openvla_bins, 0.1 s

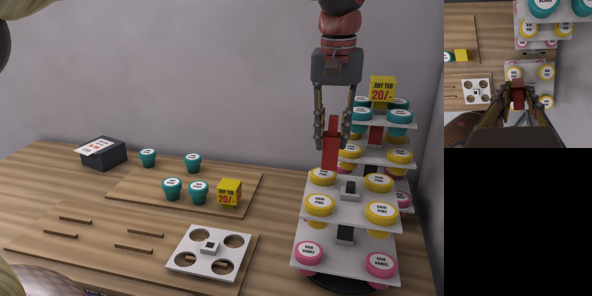R 225 -21 781, 6 90 43, 95 8 -30, 31. Base. Camera 618, -4 -90 -43

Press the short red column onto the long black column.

135 132 119 128 128 128 38 128 128 128
